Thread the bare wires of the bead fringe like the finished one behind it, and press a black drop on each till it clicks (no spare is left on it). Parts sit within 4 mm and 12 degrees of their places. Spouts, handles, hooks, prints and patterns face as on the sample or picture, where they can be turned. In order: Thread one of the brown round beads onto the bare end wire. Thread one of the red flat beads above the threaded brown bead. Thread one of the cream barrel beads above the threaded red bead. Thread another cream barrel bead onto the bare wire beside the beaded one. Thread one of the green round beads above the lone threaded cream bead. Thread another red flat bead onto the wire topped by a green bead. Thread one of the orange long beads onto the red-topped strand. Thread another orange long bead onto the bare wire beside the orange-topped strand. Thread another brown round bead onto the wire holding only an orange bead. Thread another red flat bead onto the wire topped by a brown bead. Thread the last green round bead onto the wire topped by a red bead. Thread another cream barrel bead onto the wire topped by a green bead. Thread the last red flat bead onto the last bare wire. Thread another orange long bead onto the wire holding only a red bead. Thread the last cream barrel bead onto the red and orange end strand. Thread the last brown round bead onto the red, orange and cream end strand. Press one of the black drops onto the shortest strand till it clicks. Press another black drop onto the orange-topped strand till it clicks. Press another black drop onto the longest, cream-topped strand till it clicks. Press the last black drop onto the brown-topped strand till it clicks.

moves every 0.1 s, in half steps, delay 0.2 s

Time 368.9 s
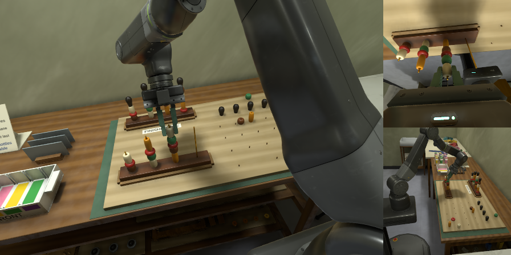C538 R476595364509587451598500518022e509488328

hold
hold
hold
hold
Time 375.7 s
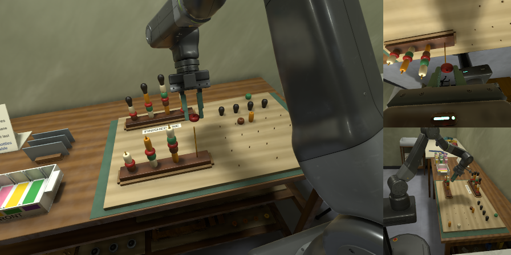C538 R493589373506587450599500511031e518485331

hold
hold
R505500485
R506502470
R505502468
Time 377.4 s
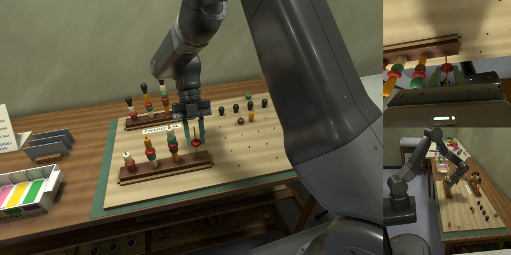C538 R493611367506586450599500511031e513492337

R502522498500500502512
R502506498
hold
hold
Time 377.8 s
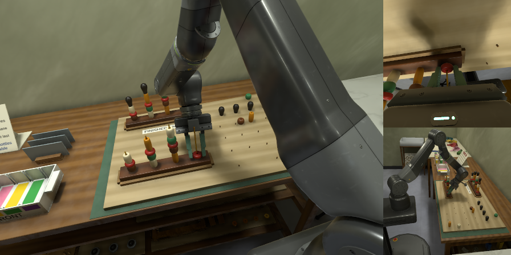C538 R493622367505586450599500511031e509498342

hold
hold
hold
hold
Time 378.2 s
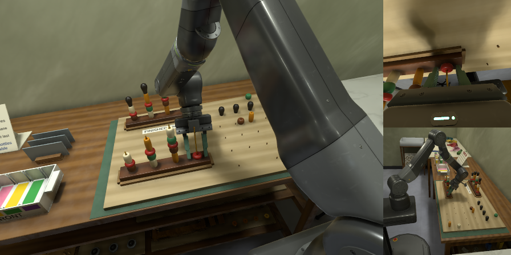C538 R493622367505587450599500511043e509498342

R501492504
R501478512502498500500
R509466529502492500500
R526460550500484500500
R550464567500476500500
R569472571500468500500
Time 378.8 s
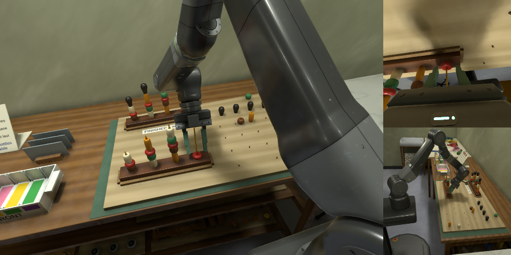C538 R494618370507587451599500513043e510496342

R581480570500464500491
R585486567500462498500
R584488565500462498500
R584490565500462500500
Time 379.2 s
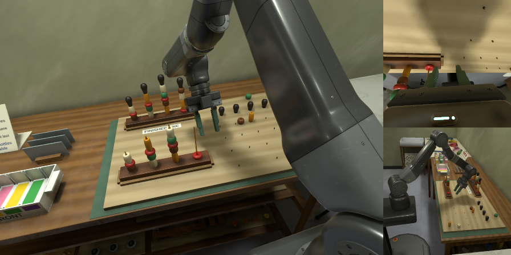C538 R507612386517587453594501535043e516498347

R586490565502462500500
R586490565502462500500
R584494565502462500500
R584498565502462500500
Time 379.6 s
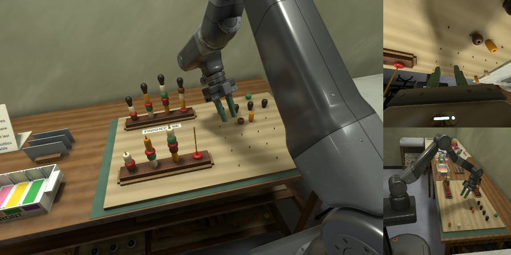C538 R526610400529587460580500560034e522501353

R577506559500464498500
R564520549500470498500
R542528534502478500500
R520530516
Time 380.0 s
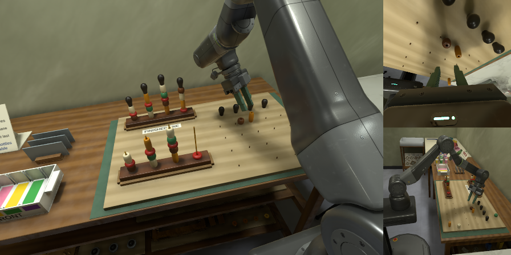C538 R544609414539587469561501580034e528504358

R507522503
R502512498
hold
hold
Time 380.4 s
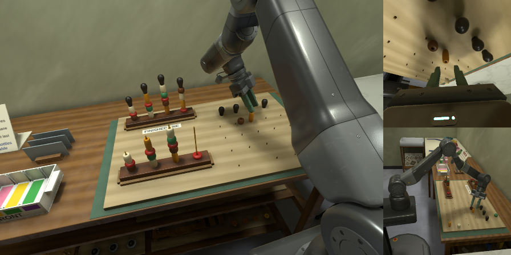C538 R550615419542587474553500585034e530508362

R500502498
R498518498
R495536497
R497542497
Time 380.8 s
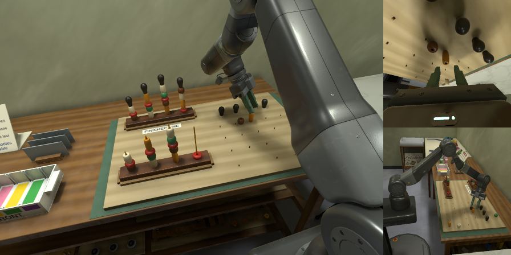C538 R550617419542587474553500585034e530508362

R500540498
R500528498
R500516498500498500482
R500506498
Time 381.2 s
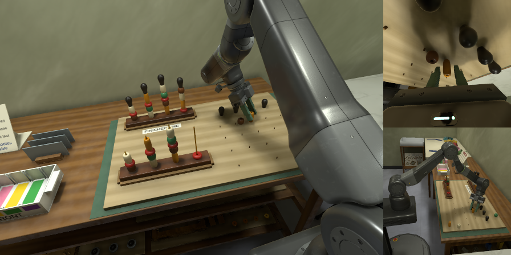C538 R549625419542587474553500585034e529513365

hold
hold
hold
hold
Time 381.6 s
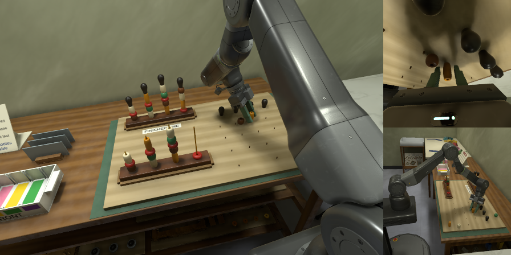C538 R549627419543587474552500585028e528514366

hold
R502498498500502500496
hold
hold
hold
